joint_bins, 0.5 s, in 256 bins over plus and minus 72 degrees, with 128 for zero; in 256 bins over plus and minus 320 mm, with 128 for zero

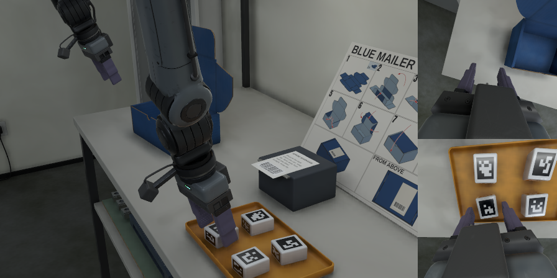R joints 17 74 -93 99 0 -23 84, 212 -435 32, 26 3 -97, 12 -99 0, 64. L joints 39 64 -112 128 5 -66 102, 242 245 149, 37 5 -93, 13 -99 0, 50. Torso joints 599. Base. Camera -127 -1113 511, 41 83 -38, 89 -46 -4

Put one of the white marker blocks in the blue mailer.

130 127 125 126 128 128 129 84 128 128 128 128 128 128 128 137 128 128 128 128
